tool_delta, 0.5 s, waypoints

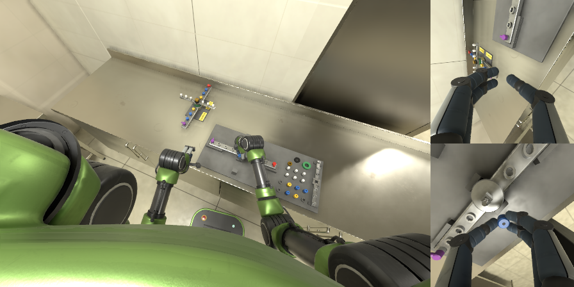R 144 843 379, 4 100 -7, 44 -8 -89, 12, tips 0 -15 144, 12 14 146, -12 14 146. L -125 729 340, 19 64 74, -16 77 -62, 13, tips 0 16 145, 12 -14 146, -12 -14 146. Base. Camera 941, 0 88 48, 100 0 0

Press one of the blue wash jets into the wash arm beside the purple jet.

R442374489501500490488t500507497i500493498m500493498 L499500500500500500501t500500500i500500500m500500500 B500500500
